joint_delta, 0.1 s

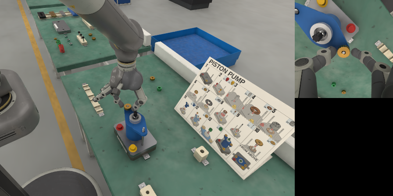R joints 75 37 66 128 -63 55 -111, 450 -136 153, 0 -1 -100, -51 86 -1, 33, tips 0 -29 176, 30 123 158, 0 27 178, -30 125 157. Torso joints 842. Base. Camera 150 -566 665, 51 54 -67, 77 -64 6

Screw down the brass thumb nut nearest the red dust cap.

R500501499499502501502498t500503500i500501499m500498500r500500500 B500500500
